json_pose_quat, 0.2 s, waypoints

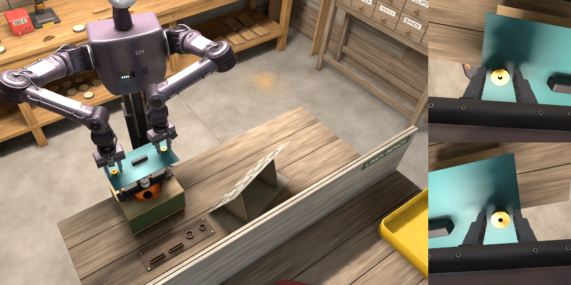R 413 -179 1053, 0 0 -100, 13 -99 0, 40. L 360 40 1055, 0 0 -100, 32 -95 0, 40. Base. Camera 1443 -102 2231, -65 22 -73, 33 94 -1
{"right": {"position": [0.413, -0.179, 1.053], "rotation": [0.002, -0.998, -0.067, -0.002], "gripper": 0.040}, "left": {"position": [0.360, 0.040, 1.055], "rotation": [0.001, -0.987, -0.160, 0.000], "gripper": 0.040}, "base": [0.000, 0.000, 0.000]}

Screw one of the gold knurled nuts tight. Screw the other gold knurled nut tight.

{"right": {"position": [0.413, -0.180, 1.054], "rotation": [0.003, -0.957, -0.289, -0.003]}, "left": {"position": [0.360, 0.040, 1.054], "rotation": [0.001, -0.926, -0.378, 0.001]}}
